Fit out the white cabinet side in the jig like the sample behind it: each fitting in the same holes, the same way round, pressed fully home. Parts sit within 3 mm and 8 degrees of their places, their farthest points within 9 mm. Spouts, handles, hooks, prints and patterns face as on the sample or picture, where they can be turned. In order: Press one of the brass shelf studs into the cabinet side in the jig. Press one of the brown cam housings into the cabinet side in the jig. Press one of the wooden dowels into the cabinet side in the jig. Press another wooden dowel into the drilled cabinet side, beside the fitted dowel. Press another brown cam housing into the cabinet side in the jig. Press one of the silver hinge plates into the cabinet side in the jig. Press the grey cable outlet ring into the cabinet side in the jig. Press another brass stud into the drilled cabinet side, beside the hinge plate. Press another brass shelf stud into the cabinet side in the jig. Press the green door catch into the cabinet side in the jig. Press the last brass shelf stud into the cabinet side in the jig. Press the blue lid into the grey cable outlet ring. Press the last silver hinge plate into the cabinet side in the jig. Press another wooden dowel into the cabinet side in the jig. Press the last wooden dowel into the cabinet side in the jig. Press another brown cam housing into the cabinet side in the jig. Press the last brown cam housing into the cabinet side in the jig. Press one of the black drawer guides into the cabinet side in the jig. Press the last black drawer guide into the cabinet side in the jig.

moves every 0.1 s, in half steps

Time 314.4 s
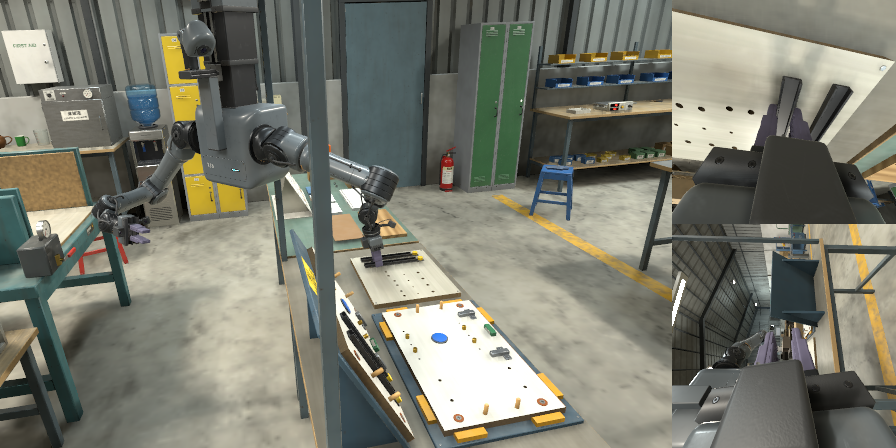C522 R340639584580500440487598484024e303636701 L534699637517598503481500598021e529597569

L500460500
L500464500
L500474500
L500486500
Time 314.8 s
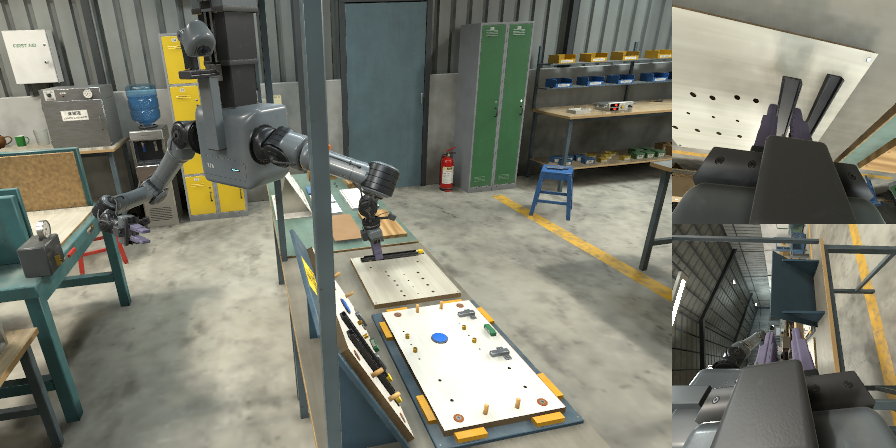C522 R340639584580500440487598484024e303636701 L534691637517598503481500598021e529593568

hold
hold
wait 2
L506496480501500499500
L513492458
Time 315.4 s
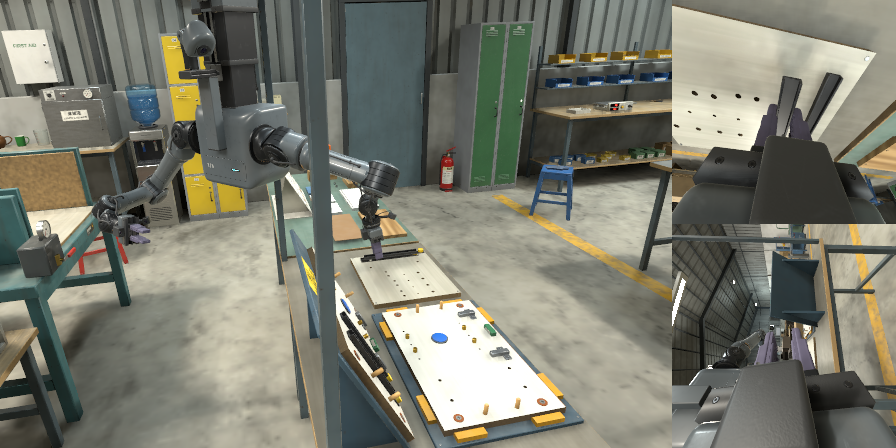C522 R340639585580501440487598484024e303636701 L534691636517598503481500598021e529591566

L518488428503500500500
L521484409503500500500
L525482398504500499500
L526480396
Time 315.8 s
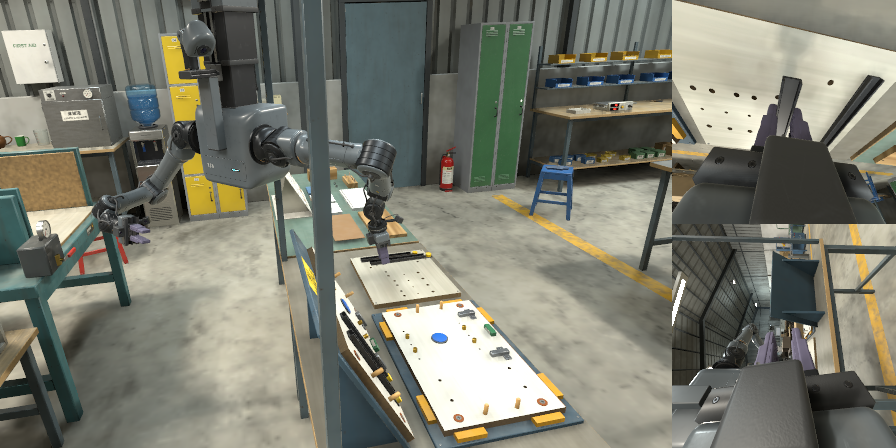C522 R340639584580500440487598484024e303636701 L538688620517598505481499598021e524572555

L526480396503502500500
L525480398
L525478398501500499500
L525476398
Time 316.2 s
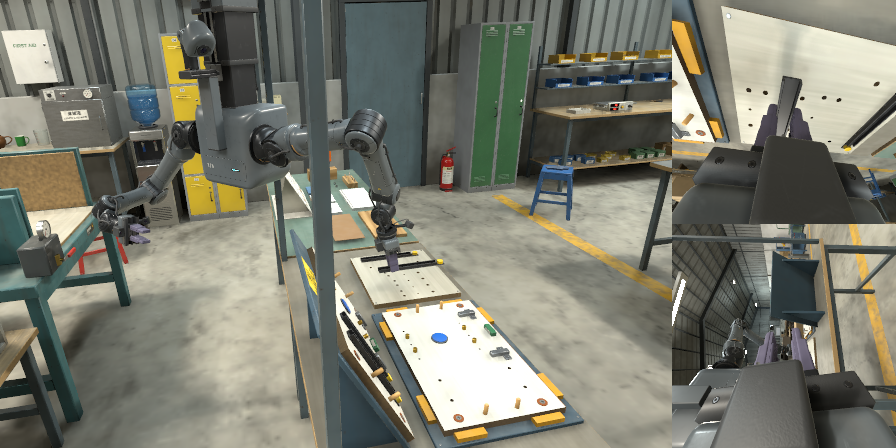C522 R340639584580500440488598484024e303636701 L544683594517598507481497598021e517552550

L523476396501500499500
L522476397
L522474397
L522474397499502499500
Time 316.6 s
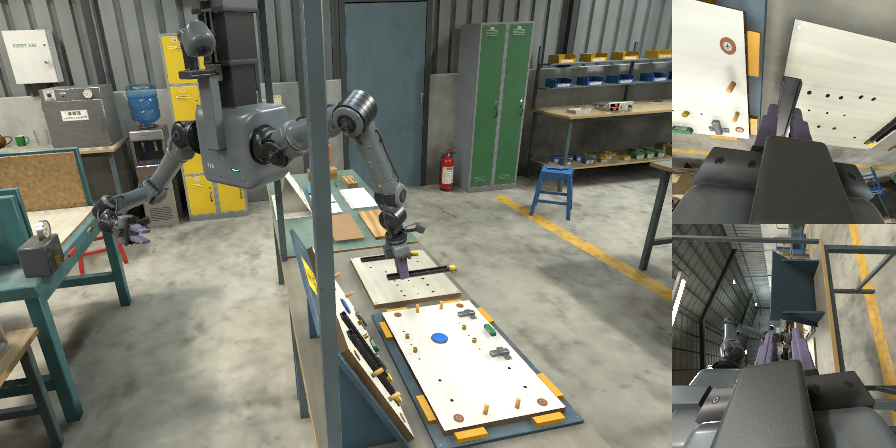C522 R340639584580500440487598484024e303636701 L549677571518598507481496598021e510541548

L522474397
L522472397
L522470397499500499500
L520468399496500498500
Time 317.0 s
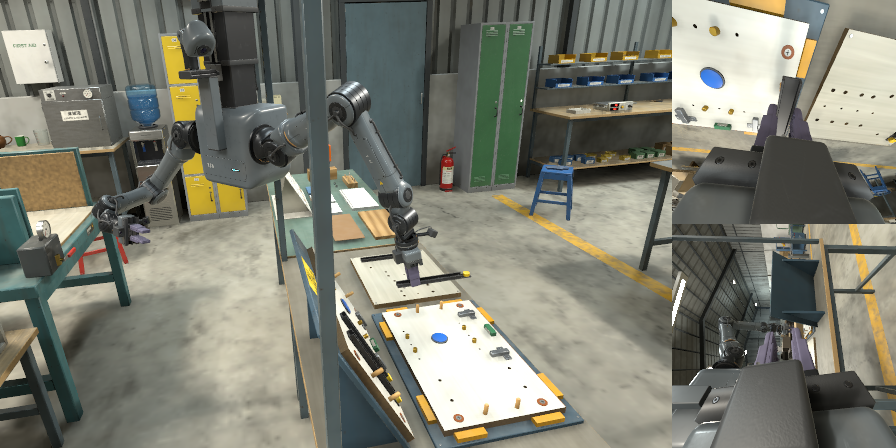C522 R340639584580500440487598484024e303636701 L554671549518598507482497598021e506535548

L520468399
L520468399496502498500
L519466397496500498500
L517464399496500498500
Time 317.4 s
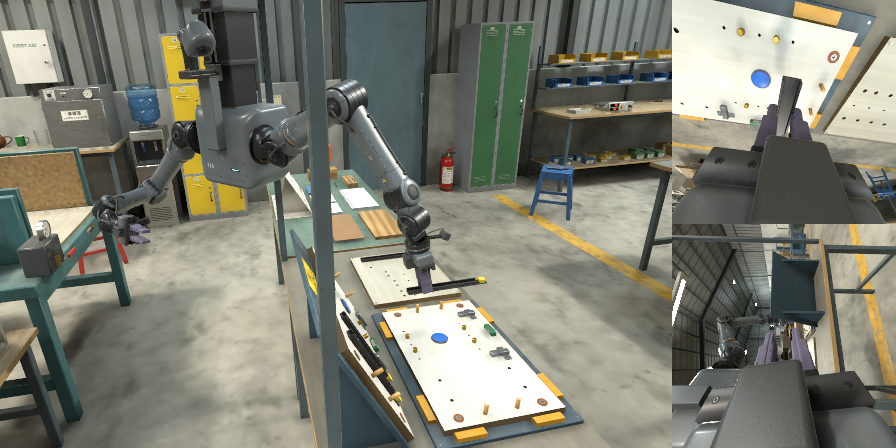C522 R340639584580500440487598484024e303636701 L558665529519598504482500598021e504534547

L517462399494500500500
L517462399493500498500
L516462400493500498500
L516462400493500498500
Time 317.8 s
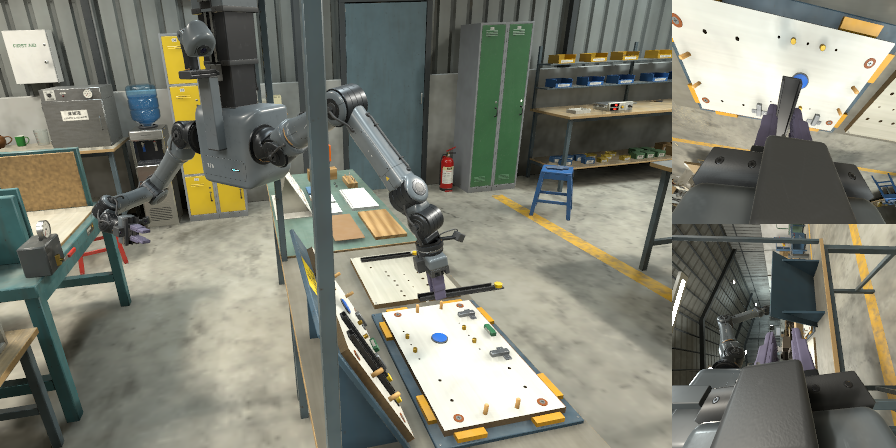C522 R340639584580500440487598484024e303636701 L562656504519598499482504598021e504537545

L516458400493500498500
L516456400493500498500
L516456400492500497500
L515456401490500498500
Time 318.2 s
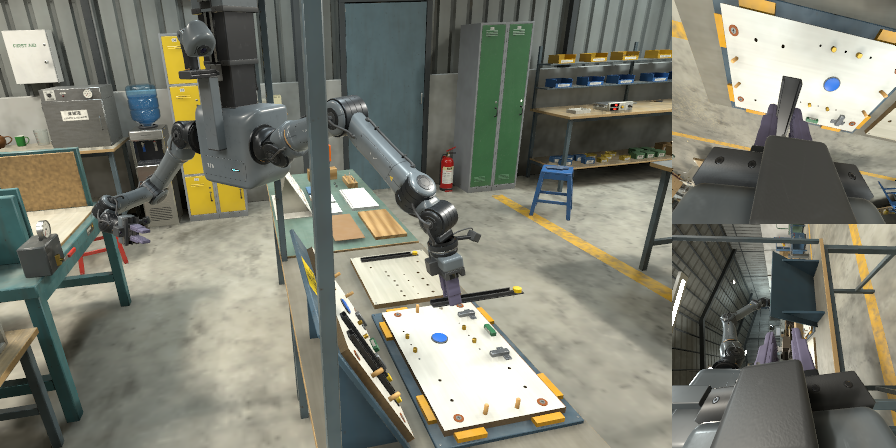C522 R340639584580500440487598484024e303636701 L565646482520598494482509598021e504544542

L513454403490500498500
L513456406490500498500
L511464424493500498500
L509474448493500498500
